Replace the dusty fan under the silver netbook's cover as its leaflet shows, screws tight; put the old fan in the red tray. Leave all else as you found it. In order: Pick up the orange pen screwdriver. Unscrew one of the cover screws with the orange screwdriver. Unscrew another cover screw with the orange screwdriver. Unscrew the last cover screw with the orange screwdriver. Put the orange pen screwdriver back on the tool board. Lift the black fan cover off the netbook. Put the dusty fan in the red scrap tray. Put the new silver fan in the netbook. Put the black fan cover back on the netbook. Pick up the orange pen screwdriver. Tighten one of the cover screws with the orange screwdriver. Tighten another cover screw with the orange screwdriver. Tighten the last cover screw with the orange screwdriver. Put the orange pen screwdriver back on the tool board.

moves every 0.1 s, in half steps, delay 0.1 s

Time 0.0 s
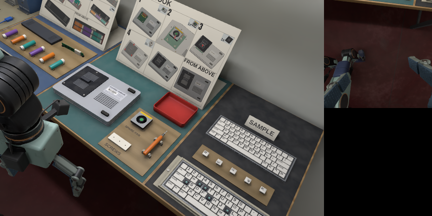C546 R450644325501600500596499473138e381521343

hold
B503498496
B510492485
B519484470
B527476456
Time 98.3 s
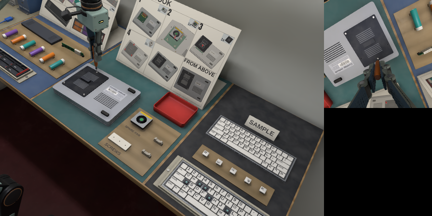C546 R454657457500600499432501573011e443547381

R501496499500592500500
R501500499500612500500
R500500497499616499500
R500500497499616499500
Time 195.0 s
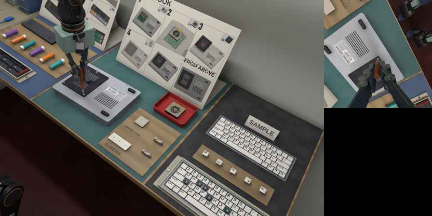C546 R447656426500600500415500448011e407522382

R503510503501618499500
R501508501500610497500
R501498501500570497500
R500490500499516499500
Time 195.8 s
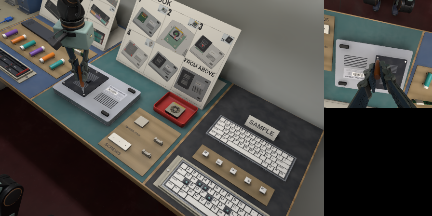C546 R448654427501600501402501518011e401522385

R499500499501384501500
R499500499501382501500e532500479
R500502500500384500500
R500500500500384500500
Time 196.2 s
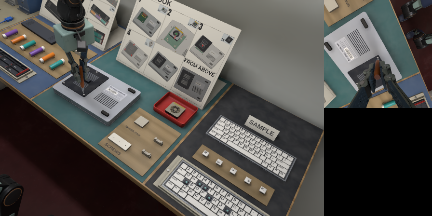C546 R447655426500600501432501427011e407521380

R499500499500384503500
R500500497500382503500
R500502497501384501500
R501500499500382500500e529504478
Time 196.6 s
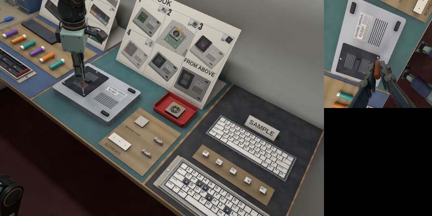C546 R447655426499600500514500401011e413522376

R501500499500382500500
R501500499501384501500
R501502499501382501500
R503502500500382500500
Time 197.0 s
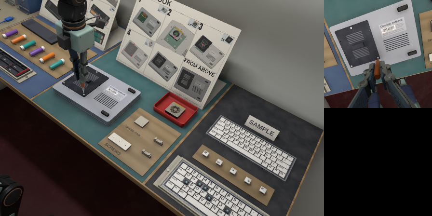C546 R447655426499600499586501449011e419523372

R503500500499384501500
R501500501499382501500
R501500501501382501500
R501500501501384501500
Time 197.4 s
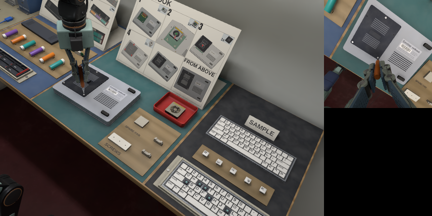C546 R448655426500600498593501536011e425524368

R501500501501382501500e534514474
R501502501500382500500
R501500501500384500500
R499500501501382501500
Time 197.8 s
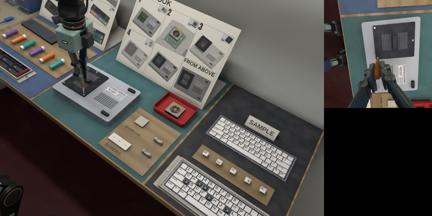C546 R448655426501600499531501595011e431527363

R499500501501382501500
R500502500500390500500
R499502501500432500500e528518483
R499500501
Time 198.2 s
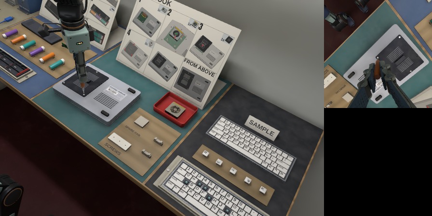C546 R448655426502600500447501585011e438531358

R500500500499496501500
hold
R500500500500500500500
hold
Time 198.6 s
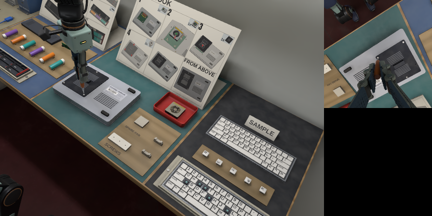C546 R448655427501600500438501579011e440533357

R500504500
R500508500499500501500
R500510500
R500510500499508499500
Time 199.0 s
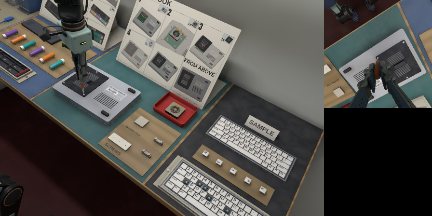C546 R448656427501600500438501579011e441533357

R500506500499550499500
R501508499500594500500
R501508499500614500500
R500508497499620499500
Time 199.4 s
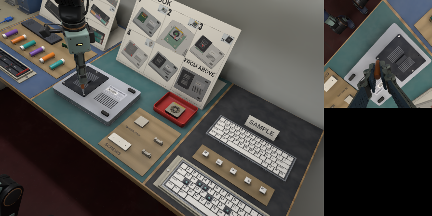C546 R448656427501600499460502592011e438531360

R499508496499620499500
R499508496499618499500
R499508496499618499500
R497508497500620500500
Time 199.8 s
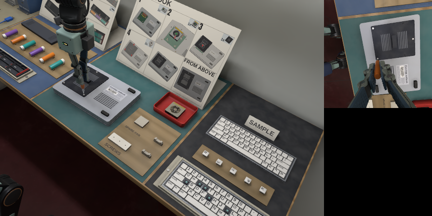C546 R448656426500600499555501583011e430527365

R497508497500620500500
R497508497497620500500
R496508498497618500500
R496508498497620500500
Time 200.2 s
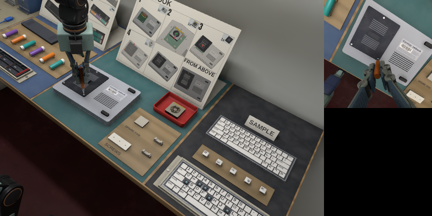C546 R448656426499600500600501509011e423524370

R496508498500620500500e478496518
R497508500500618500500
R497508500499620501500
R496508501499618501500
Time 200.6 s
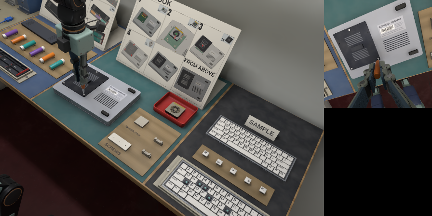C546 R448656426500600501569501428011e417523374

R496508501500620500500
R497508503500620500500
R497508503500618500500
R498508504500618500500
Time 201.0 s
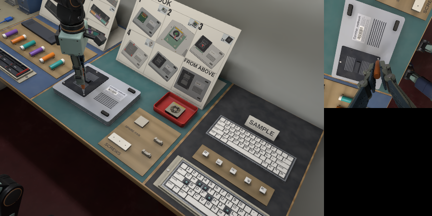C546 R447656426501600501486501401011e411522378

R498508504500620500500
R500508503500620500500
R500508503500618500500
R500508503501618499500e479508522
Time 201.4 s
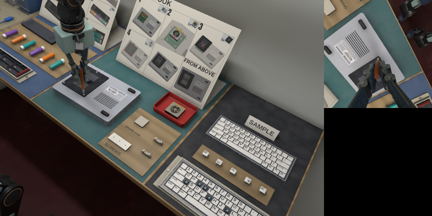C546 R447656427501600500414501449011e405523384

R501508501501620499500
R501506501501610499500
R500496500499570499500
R500488500499518499500
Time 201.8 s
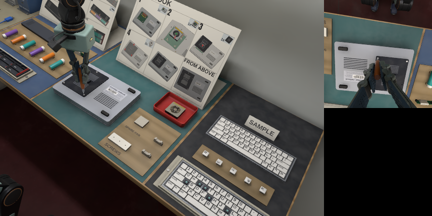C546 R448656427501600500403501523011e399524388

R500488500500456500500
R499494499500406503500
R497500500500388503500
R497500500501384501500
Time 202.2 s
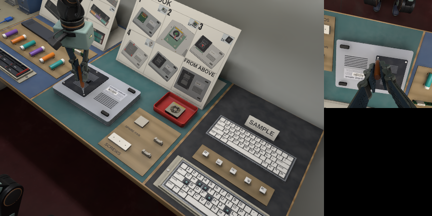C546 R448655427501600500400501507011e400523386

R497500500501382501500
R499500499501382501500
R500500497501384501500
R500500497501382501500
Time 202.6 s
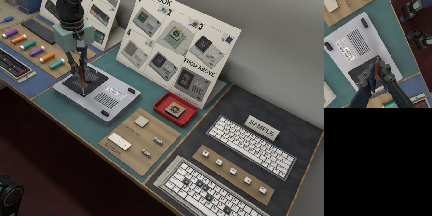C546 R447655427501600501424501435011e405522381

R499500499501384501500
R499500499500382500500e531502477
R501500499500382500500
R503500497501382501500
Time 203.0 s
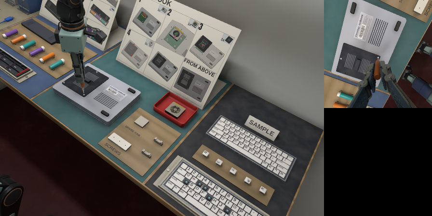C546 R447655426500600501503501400011e411521376

R501502499501384501500
R501502499500384500500
R501500499500384500500
R503500500499382501500
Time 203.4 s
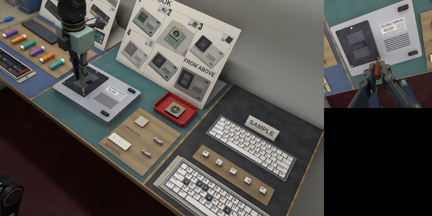C546 R447655426499600501586501449011e417522372

R503500500499382501500
R503500500501382501500
R501500501501384501500
R501502501501384501500e535512479
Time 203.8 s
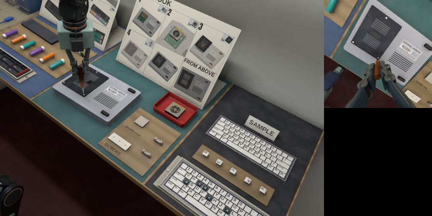C546 R448655426499600499593502536011e423524369

R501502501500382500500
R501500501500382500500
R500500503501382501500
R500500503501384501500
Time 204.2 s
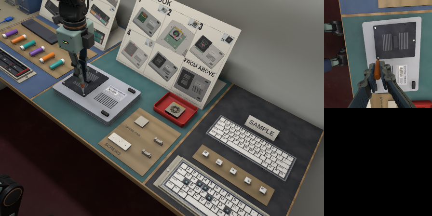C546 R448655426500600498541502591011e430527364

R501500501500384500500
R499500501500392500500
R499500501501434501500
R500500500500476500500
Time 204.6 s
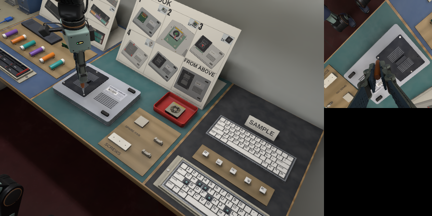C546 R448655427501600499448502585011e437530360

R500500500500496500500
hold
hold
R501504499
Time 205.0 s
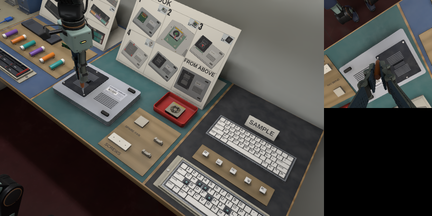C546 R448655427501600499438501579011e438531359

R500508500
R500510500
R500510500501508499500
R499508499501548499500e493496510
